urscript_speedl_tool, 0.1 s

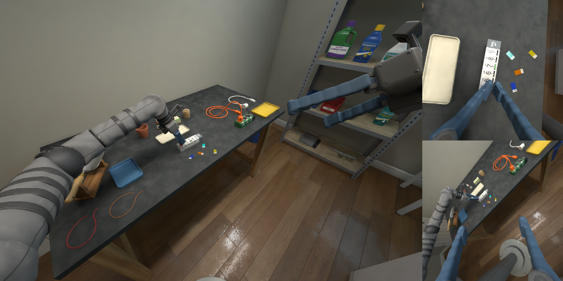R 237 181 302, -46 73 50, 89 41 22, 124. L -155 512 589, 28 94 21, 65 -3 -76, 0. Camera 1435, 0 65 76, 100 0 0

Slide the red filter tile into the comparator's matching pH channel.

speedl(in_tool([0.000, 0.000, 0.000, 0.00, 0.00, 0.00]), a=5) # right
rq_move(0) # right
speedl(in_tool([-0.009, 0.000, 0.029, 0.00, 0.00, 0.00]), a=5) # left
rq_move(255) # left
